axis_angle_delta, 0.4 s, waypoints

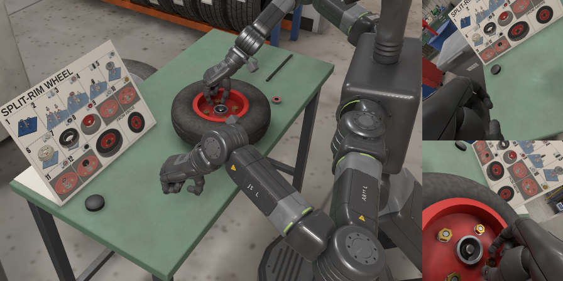R 476 -38 81, 0 0 -100, 82 57 0, 12, tips 13 26 125, 15 63 125, 6 44 74, -10 40 66, -21 39 60. L 372 421 169, 0 0 -100, -100 0 0, 9, tips 18 -30 106, 18 -65 108, 6 -43 74, -10 -40 66, -22 -39 59. Base. Camera 42 1039 940, 29 -69 -66, -92 -39 0

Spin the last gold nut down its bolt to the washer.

right position: -0.8 -2.0 0.0; rotation: 0.82 0.57 -0.01 0.8; gripper: 0.7; thumb: 0.3 0.6 0.0; index: -0.1 0.1 0.0; middle: 0.0 0.0 0.0; ring: 0.0 0.0 0.0; little: 0.1 0.0 -0.1
left position: -0.1 0.1 0.0; rotation: 0.04 1.00 0.03 0.4; gripper: 1.0; thumb: 0.0 0.0 0.0; index: 0.0 0.1 0.0; middle: 0.0 0.0 0.0; ring: 0.0 0.0 -0.1; little: 0.0 0.0 -0.1
base: 0.0 0.0 0.1
